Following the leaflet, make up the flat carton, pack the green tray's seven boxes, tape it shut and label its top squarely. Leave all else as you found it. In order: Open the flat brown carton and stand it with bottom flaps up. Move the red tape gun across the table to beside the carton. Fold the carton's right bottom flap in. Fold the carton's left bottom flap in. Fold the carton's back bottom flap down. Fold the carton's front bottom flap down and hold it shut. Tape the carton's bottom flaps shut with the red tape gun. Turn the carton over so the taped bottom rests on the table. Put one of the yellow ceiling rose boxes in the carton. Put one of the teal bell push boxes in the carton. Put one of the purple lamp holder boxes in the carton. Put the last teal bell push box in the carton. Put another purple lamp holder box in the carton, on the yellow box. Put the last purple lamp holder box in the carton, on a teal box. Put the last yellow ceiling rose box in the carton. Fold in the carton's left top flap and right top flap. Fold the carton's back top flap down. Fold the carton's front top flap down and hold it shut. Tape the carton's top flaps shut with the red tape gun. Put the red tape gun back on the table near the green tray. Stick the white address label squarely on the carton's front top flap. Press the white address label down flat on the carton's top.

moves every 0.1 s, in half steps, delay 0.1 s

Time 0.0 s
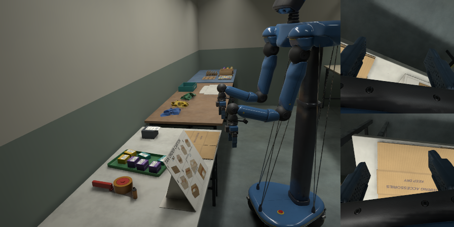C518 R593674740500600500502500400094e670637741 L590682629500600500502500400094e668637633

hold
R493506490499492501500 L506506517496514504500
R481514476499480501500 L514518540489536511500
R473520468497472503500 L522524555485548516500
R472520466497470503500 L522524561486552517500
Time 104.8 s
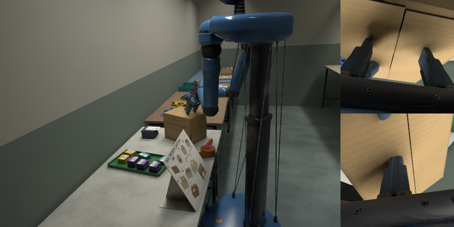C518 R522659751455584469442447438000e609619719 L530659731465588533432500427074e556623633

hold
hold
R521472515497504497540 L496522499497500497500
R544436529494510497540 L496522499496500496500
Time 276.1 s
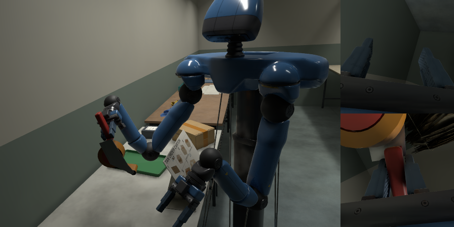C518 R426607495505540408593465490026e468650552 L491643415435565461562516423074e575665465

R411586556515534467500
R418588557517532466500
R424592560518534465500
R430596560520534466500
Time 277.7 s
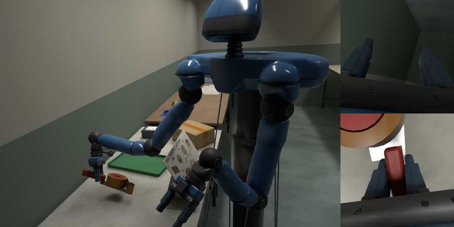C518 R394694557509595471482473405026e467650563 L491643415435565461562516423074e575665465

R523548556528518463500
R521546549525514457500
R517548534517508466500
R510552518510504482500
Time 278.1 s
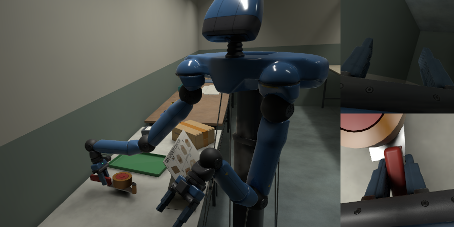C518 R399706567532594485468496405026e459643565 L491643415435565461562516423074e575665465

R506544508506502491500
R503530503503500494524
R503512500501500496500
R501500499
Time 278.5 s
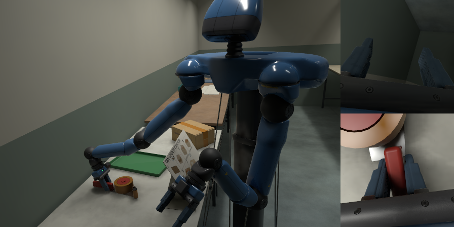C518 R400714568535593488467500406026e455639565 L491643415435565461562516423074e575665466

hold
hold
hold
hold
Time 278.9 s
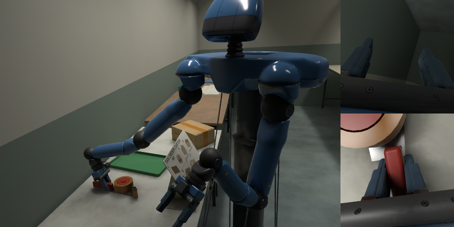C518 R400714568535593488467500406036e455638565 L491643415435565461562516423074e575665466

hold
hold
hold
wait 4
R501496501
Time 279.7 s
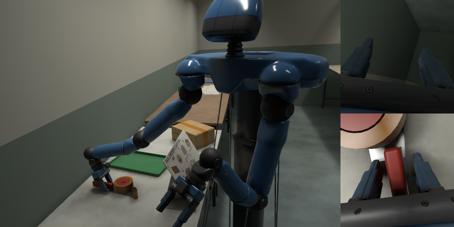C518 R400714568536593487467500406050e455638565 L491643415435565461562516423074e575665465

hold
hold
hold
R499480499501502510500
R499460499503502520500
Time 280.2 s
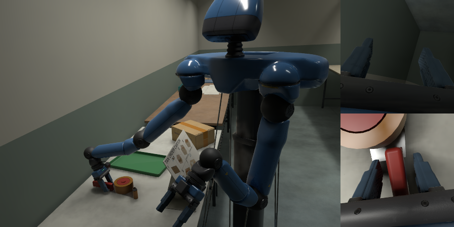C518 R400713568535593488467500406050e458641565 L491643415435565461562516423074e575665465

R503452500503502523500
R503450500503502523500
R500450500503502523500
R484432501499502530500
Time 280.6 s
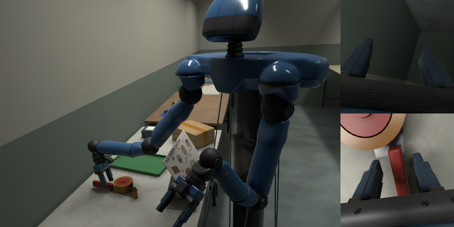C518 R400703568518598490466496406050e469651563 L491643415435565461562516423074e575665465

R462408504496504538500
R446390506493506544500
R443382506490506547500
R453374504490506547500
